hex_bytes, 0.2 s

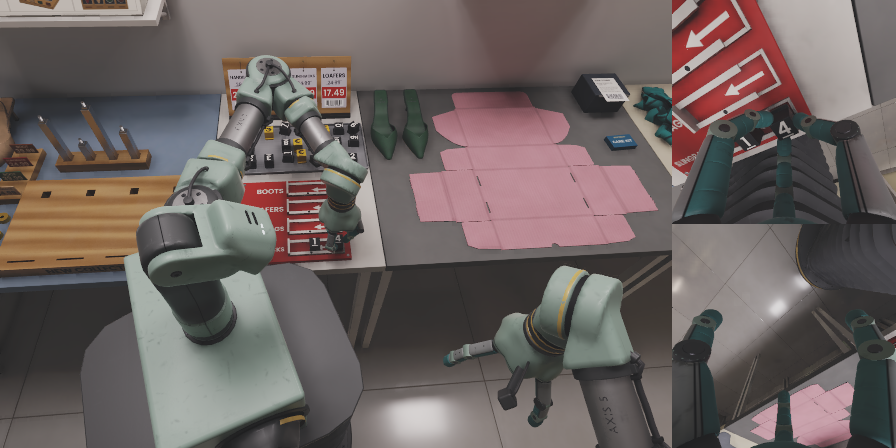R 287 660 185, 0 100 0, -39 0 92, 142, tips 0 -82 147, 71 41 147, -71 41 147. L 37 866 545, -1 100 0, 99 1 11, 26, tips 0 20 146, 20 -11 147, -18 -10 147. Base. Camera 915, 3 83 56, 100 -4 0

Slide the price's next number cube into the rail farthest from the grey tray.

80080080080080080000080080080080080080080080080080180282A800800800ECD8008008008008008008037EF800800800800
